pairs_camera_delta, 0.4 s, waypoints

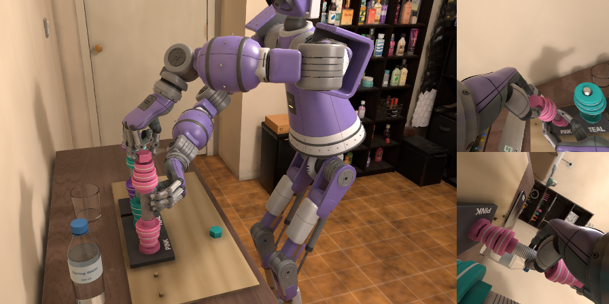R -191 122 958, -70 42 -58, 71 31 -63, 24, tips 15 27 124, 21 65 125, 4 66 125, -13 66 122. L -194 2 898, -2 91 42, 80 -24 54, 15, tips 15 -26 124, 15 -67 126, 7 -44 68, -10 -40 60. Base. Camera 677, 3 -91 -42

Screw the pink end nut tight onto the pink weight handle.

R: position x=+0 y=+0 z=+0 rotation rx=+0.1 ry=+0.1 rz=-0.1 grip=-15 thumb thumb_x=+0 thumb_y=+6 thumb_z=-1 index index_x=+0 index_y=-4 index_z=-1 middle middle_x=+0 middle_y=-1 middle_z=-1 ring ring_x=+1 ring_y=-2 ring_z=-1 | L: position x=+0 y=+0 z=+0 rotation rx=-0.7 ry=+37.8 rz=+18.1 grip=-15 thumb thumb_x=+1 thumb_y=-15 thumb_z=-4 index index_x=+3 index_y=+18 index_z=-5 middle middle_x=+0 middle_y=+0 middle_z=-3 ring ring_x=+0 ring_y=-1 ring_z=-3 | base forward=+0 left=+0 turn_left=+0.0
